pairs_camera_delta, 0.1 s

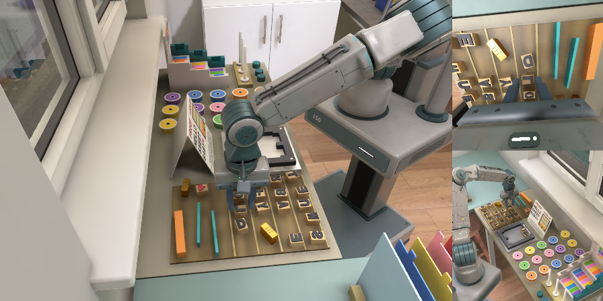R 33 119 767, 2 76 65, -99 8 -7, 35. Base. Camera 633, -2 -76 -65

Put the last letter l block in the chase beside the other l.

position x=-1 y=+9 z=+8 rotation rx=+0.0 ry=+0.1 rz=+0.2 | base forward=+0 left=+0 turn_left=+0.0
